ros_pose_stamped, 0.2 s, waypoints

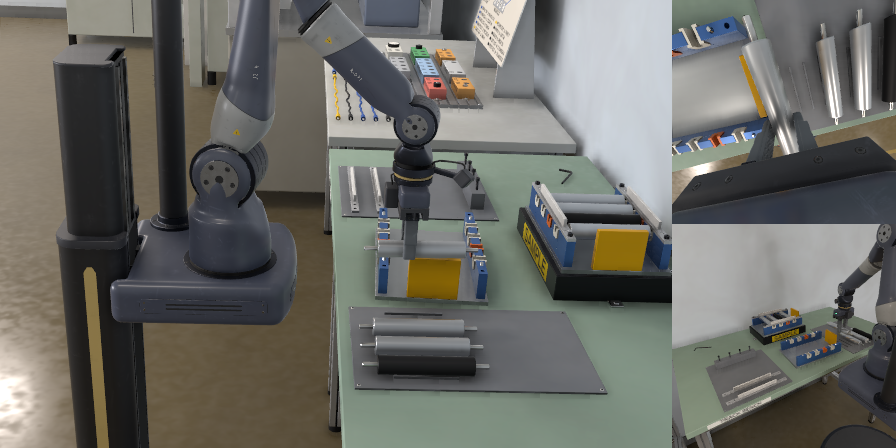R 366 -64 113, 1 0 -100, -1 -100 0, 29. Base. Camera 181 -1448 756, 4 92 -40, 100 -3 4
pose: {position: {x: 0.3658, y: -0.0645, z: 0.1129}, orientation: {x: 1.000, y: -0.006, z: 0.003, w: 0.002}}
gripper: {position: 0.0290}
base: {forward: 0.0000, left: 0.0000, turn_left: 0.000}

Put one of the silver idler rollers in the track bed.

pose: {position: {x: 0.3837, y: 0.0325, z: 0.1187}, orientation: {x: 1.000, y: -0.002, z: -0.002, w: 0.002}}
gripper: {position: 0.0003}
base: {forward: 0.0004, left: -0.0002, turn_left: 0.000}
